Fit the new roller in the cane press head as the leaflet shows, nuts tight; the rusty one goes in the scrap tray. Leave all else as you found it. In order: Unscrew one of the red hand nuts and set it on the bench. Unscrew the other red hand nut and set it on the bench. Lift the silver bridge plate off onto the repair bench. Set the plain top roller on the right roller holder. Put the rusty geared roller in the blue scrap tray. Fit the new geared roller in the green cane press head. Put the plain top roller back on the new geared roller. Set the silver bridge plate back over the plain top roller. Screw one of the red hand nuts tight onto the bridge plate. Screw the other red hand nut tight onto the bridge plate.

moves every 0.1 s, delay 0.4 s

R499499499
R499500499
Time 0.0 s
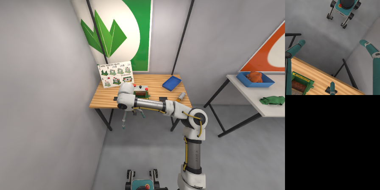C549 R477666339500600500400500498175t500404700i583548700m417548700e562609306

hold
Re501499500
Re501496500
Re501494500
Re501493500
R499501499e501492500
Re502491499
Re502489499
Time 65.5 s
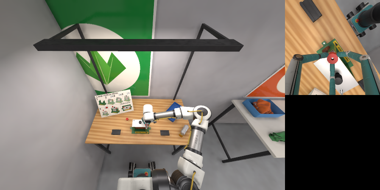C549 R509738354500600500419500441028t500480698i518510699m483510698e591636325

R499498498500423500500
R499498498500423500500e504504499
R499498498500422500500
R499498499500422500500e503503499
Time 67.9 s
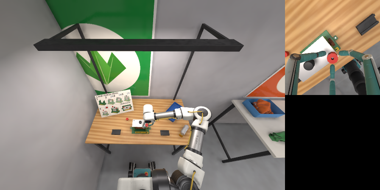C549 R510738354500600500502500400044t500471700i525514699m475514699e592637326

R498499499500577500500
R498499499500577500500e499494499
R499499498500578500500
R499499498500578500500e499494499
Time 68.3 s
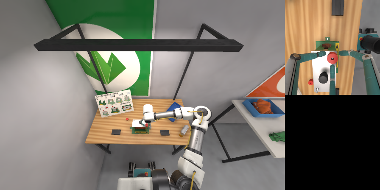C549 R510738355500600500425500434044t500471700i525514699m475514699e591636326

R499499498500578500500
R499499499500577500500e498494499
R499499499500577500500
R499499499500577500500m499500501e499493498
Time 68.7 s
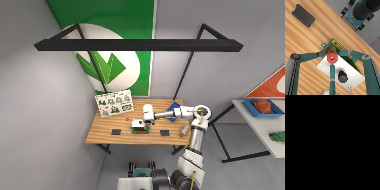C549 R509738354500600500400500505044t500471700i525514699m475514699e591634326

R499499499501577500500
R499499499501578500500e500493498
R499499499500578500500
R499499499500578500500e498494499
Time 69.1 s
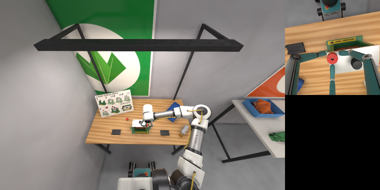C549 R509738354500600500439500579044t500471700i525514699m475514699e590632325

R499499499500577500500
R499499499501577500500e498491498
R499498499501577500500
R499498499501565500500t500506500i495498500m506497500
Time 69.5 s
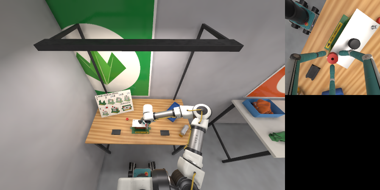C549 R510738354500600500522500597045t500471700i525514699m474514700e589630325

R499499499500543500500t500511500i490495500m511495500e500494498
R499499499500521500500t500503499i496498499m505498499
Rt500508498i489494497m511494497
Rt500514495i482490493m517490493
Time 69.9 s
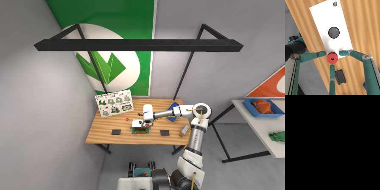C549 R510738355500600500588500548042t500473700i524514699m476513700e587627325

Rt500516495i479488492m521488492
hold
Rt500512497i482490494m516490494
R499499499500496500500t500509497i485492495m513492495
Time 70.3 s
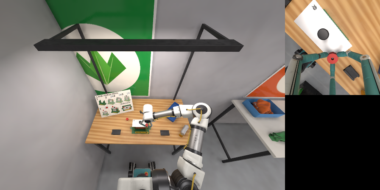C549 R510738354500600500595500531028t500480698i518510699m483510699e587626325

R499499499500476500500
R499499499500453500500
R499498498500434500500i486492495m515493495e506509500
R499498498500426500500
R499498498500423500500e505507500
R499498499500423500500
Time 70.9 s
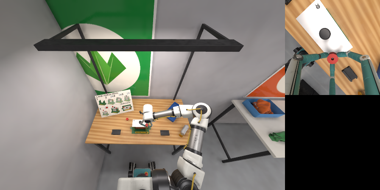C549 R510738355500600500587500550028t500480698i518511699m482510699e587627325

R499498499500423500500t500511497i485490494m518493494
R499498499500423500500t500512497i482488494m520492493e505508500
R499498499500422500500t500511497i485490494m518493494
R499498499500422500500t500509498i487492496m516494495e503506500
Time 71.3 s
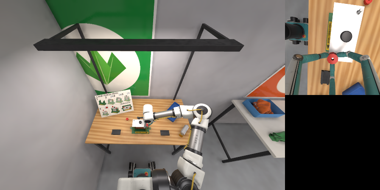C549 R510738354500600500510500600028t500480698i518511699m482510699e589630325

R499498499500422499500t500510497i485492495m517494494
R498498499500423499500t500512497i483490494m519492494e504505500
R498499499500423500500t500510497i485491495m517494494
R498499499500423500500e504506500
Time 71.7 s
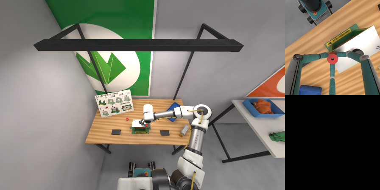C549 R510738354500600500438500578028t500480698i518510699m482510699e590632325

R499499499500422500500
R498498499500422499500t500512497i483491494m519493494e503505500
R498498499500422499500t500513496i482490493
R498498499500423500500t500514496i481489493m521492493e504504499
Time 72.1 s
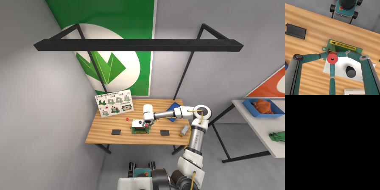C549 R509738354500600500400500503028t500480698i518510699m482510699e591635325

R498498498500423500500i480489492m522491492
R498498498500423500500
R498498498500422500500i479489492e502505500
R499498498500422500500
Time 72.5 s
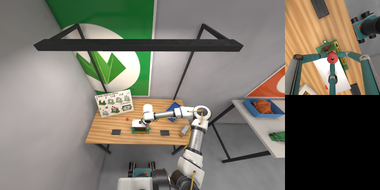C549 R509738354500600500434500425028t500480698i518510699m483510699e591636326

R499498498500422500500e503503499
R499498498500423500500
R499498498500423500500e503503499
R499498498500427500500t500511497i484492495m516494495
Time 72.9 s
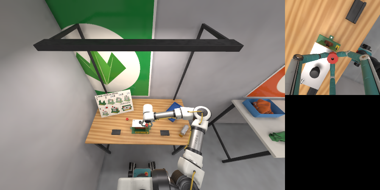C549 R509738354500600500515500401027t500480698i518510699m483510699e591638326

R499498498500445500500t500504499i494497498m505498498
R499499498500468500500t500499500i501500500m499500500
Rt500499500i501500500m499500500
R499499499t500498500i501500500m499501500
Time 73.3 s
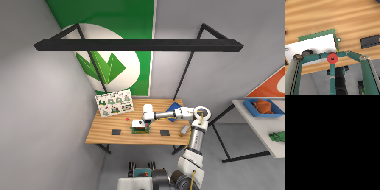C549 R509738354500600500585500447028t500480698i518510699m483510699e592639326

Rt500498500i501501500m498502500
Rt500495500i504502500m495503500
Rt500495500i504503500m495503500
hold
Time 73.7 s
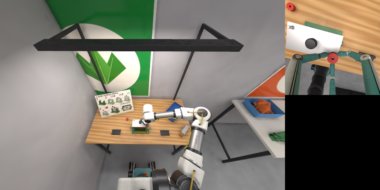C549 R509738354500600500596500473032t500478699i521511699m481511699e592640326

R499499499501513500500t500498501
R499499499501536500500e500497499
R499499499500558500500
R499498499500571500500
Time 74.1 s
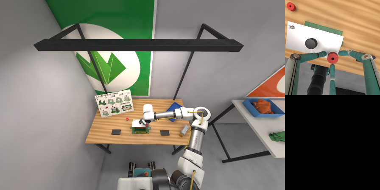C549 R509738354500600500596500472043t500473699i525514699m476514699e593640326

R499499499500576500500e500496499
R499499499500577500500m499500500
R499499498500578500500e499494499
R499499498500578500500
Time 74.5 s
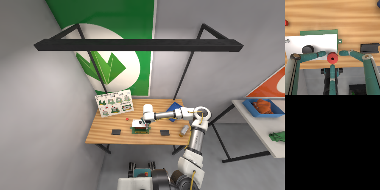C549 R509738355500600500562500422044t500471700i525514699m476514699e592639326

R499499499500578500500e499495499
R499499499500578500500
R499499499500577500500e499495499
R498499499500577500500
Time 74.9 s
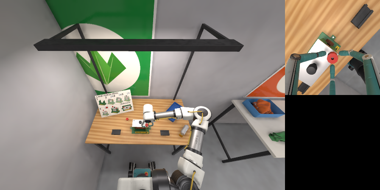C549 R510738354500600500490500400045t500471700i525514699m475514699e592637326

R499499499500577500500e498493499
R499499499500578500500
R499498499500578500500
R499498499500578500500e499495499
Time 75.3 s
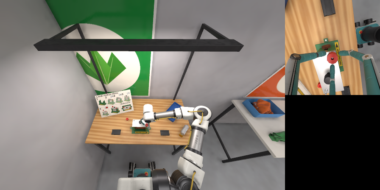C549 R510738354500600500417500444045t500471700i525514699m475514699e591635325

R499499499500578500500
R499499499500578500500e498493499
R499499499500578500500
R499499499500577500500
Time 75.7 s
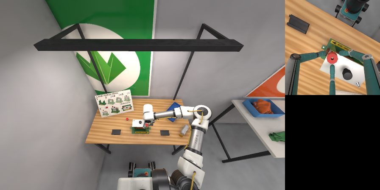C549 R509738354500600500408500538045t500471700i525514699m475514699e590634325

R499499499500577500500e500494498
R499499498500577500500
R499499499501578500500e497491498
R498499498501578500500
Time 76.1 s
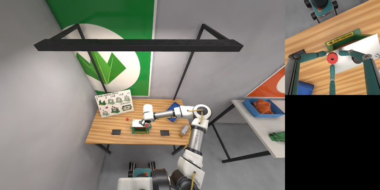C549 R510738355500600500460500592045t500471700i525514699m475514699e590632325

R499499499501578500500e497491498
R499499499500578500500
R499499499500565500500t500506500i495498500m504498500
R499498499500543500500t500512500i490495500m509495500
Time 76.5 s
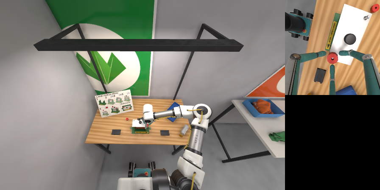C549 R509738354500600500545500589045t500471700i525514699m475514699e588629325

R499499499500521500500t500506500i490494500m510495500
Rt500505500i496497500m504498500
Rt500505498i495498498m503498498
Rt500512496i487494495m511493496
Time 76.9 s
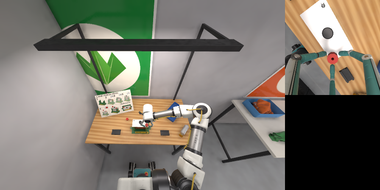C549 R509738354500600500594500534033t500478700i520512699m479512699e587627325

Rt500517494i479489492m519489493
Rt500518494i477488491m520487492
R500498499500496500500t500515495i479489492m518489493
R500498499500478500500t500513496i482491494m515490495e502500499
R500498499500456500500m516490495
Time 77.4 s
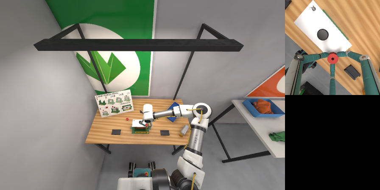C549 R509738354500600500596500528028t500481699i519510699m482511699e587627325

R500498498500438500500t500515496i481490494m518491494
R500498498500430500500t500517494i480488492m522490492e506508500
R500498499500428500500t500519494i478486491m524489491
R500498499500427500500t500519493i476485490m525488490
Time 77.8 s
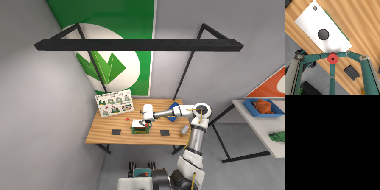C549 R510738354500600500592500539027t500481699i517511699m481509699e587627324

R499498499500427500500e506507500
R499498499500427500500
R499498500500428500500e504505500
R499498500500428500500
